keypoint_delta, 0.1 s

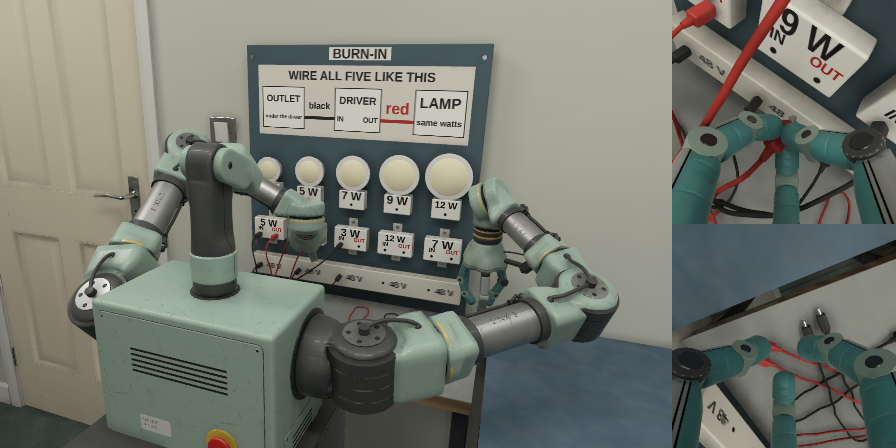R 328 450 959, 5 99 11, -95 8 -29, 24, tips 0 -20 147, 17 10 147, -17 10 147. L -64 409 1186, -2 58 81, 65 -61 45, 4, tips 0 6 143, 11 -3 146, -12 -4 145. Base. Camera 583, 1 28 96, 100 -2 0

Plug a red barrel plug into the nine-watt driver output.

R500500500504500501496500499t500500500i500501500m500501500 L509505522501485510500494506t500489493i474510482m524510484 B500500500
